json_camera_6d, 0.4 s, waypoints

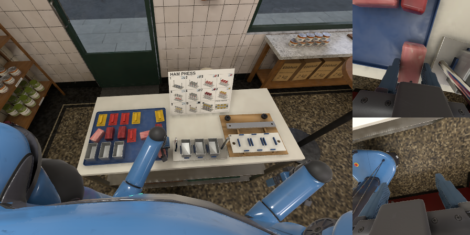R 490 309 708, 0 55 84, 100 -4 3, 94. L -83 176 851, -1 45 89, 99 -10 6, 45. Base. Camera 1744, 0 -54 -84
{"right": {"position": [0.490, 0.309, 0.708], "rotation": [-0.047, -0.837, 0.545, 0.999, -0.038, 0.028], "gripper": 0.094}, "left": {"position": [-0.083, 0.176, 0.851], "rotation": [-0.112, -0.887, 0.449, 0.994, -0.095, 0.061], "gripper": 0.045}, "base": [0.000, 0.000, 0.000]}

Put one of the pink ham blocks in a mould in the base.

{"right": {"position": [0.490, 0.309, 0.708], "rotation": [-0.047, -0.837, 0.545, 0.999, -0.038, 0.028], "gripper": 0.094}, "left": {"position": [-0.049, 0.188, 0.775], "rotation": [-0.106, -0.886, 0.452, 0.994, -0.089, 0.058], "gripper": 0.034}, "base": [0.001, 0.000, -0.001]}
